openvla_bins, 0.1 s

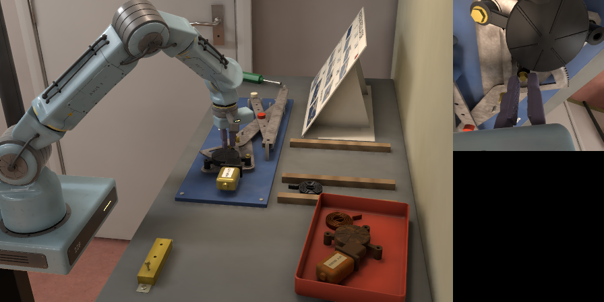R 0 -21 1521, 4 89 45, -89 24 -39, 12. Base. Camera 727, -4 -89 -46

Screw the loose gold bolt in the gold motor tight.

128 128 128 127 104 116 44 128 128 128
